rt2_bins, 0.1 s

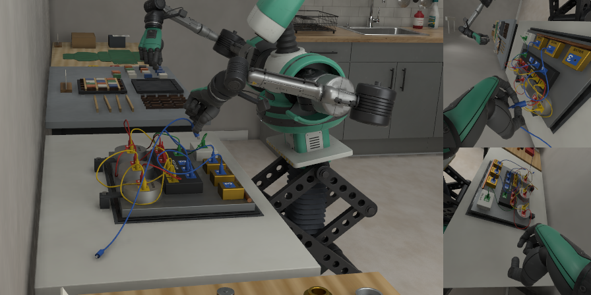R 401 -373 263, -13 -15 -98, 36 92 -19, 11, tips 17 28 106, 17 66 108, 7 43 74, -10 40 66, -22 39 59. L 427 331 232, 54 -11 -83, 16 99 -3, 1, tips 18 -35 106, 19 -56 108, 7 -45 63, -10 -43 56, -22 -42 51. Base. Camera 763 1915 680, -24 -93 -29, -97 24 4

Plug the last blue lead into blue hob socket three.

0 128 128 128 128 128 128 225 128 128 128 128 128 128 128 128 128 128 128 128 128 128 128 108 121 123 124 116 108 255 128 128 128 128 128 128 128 128 128 128 128 128 128 128 128 128 128 128
